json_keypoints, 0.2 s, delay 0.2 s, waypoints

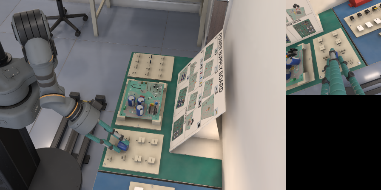R 483 -81 836, 72 -2 -69, 24 -93 27, 36. Base. Camera 656 -700 1775, -10 67 -73, 99 15 0
{"arm": {"points": [396.3, -79.5, 919.2, 476.3, -55.2, 828.7, 489.6, -107.4, 843.6]}, "base": [0.0, 0.0, 0.000]}

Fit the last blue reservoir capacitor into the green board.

{"arm": {"points": [395.4, -79.0, 919.3, 476.8, -58.0, 830.3, 488.4, -104.3, 843.7]}, "base": [0.0, 0.4, 0.000]}
